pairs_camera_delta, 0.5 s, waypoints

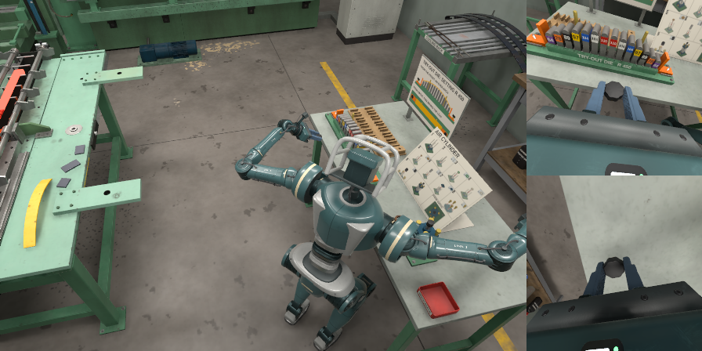R 1057 258 1468, 3 68 73, -93 29 -24, 32. L 287 -205 1868, 85 20 48, 21 71 -67, 32. Base. Camera 2229, -1 -68 -73

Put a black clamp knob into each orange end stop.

R: position x=-155 y=-21 z=-31 rotation rx=+0.1 ry=-7.0 rz=-6.3 grip=-32 | L: position x=+0 y=+0 z=+0 grip=-32 | base forward=+0 left=+0 turn_left=+0.0
